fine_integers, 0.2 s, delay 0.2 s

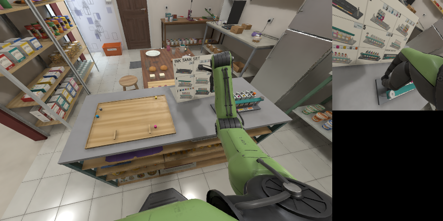R 600 -403 170, -12 -4 -99, 77 -64 -7, 3, tips 15 34 124, 16 60 125, 7 44 65, -10 42 58. Base. Camera 126 -17 584, 65 -14 -75, -21 -98 0
60004,-40308,16992,-28163,-13313,1968,324,1524,3394,12397,1588,6015,12511,678,4422,6516,-987,4163,5836,0,0,0

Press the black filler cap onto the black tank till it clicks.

60114,-40255,16984,-28182,-13330,1943,0,1597,3928,12264,1651,5544,12378,671,4420,6503,-984,4110,5881,-3563,1,34
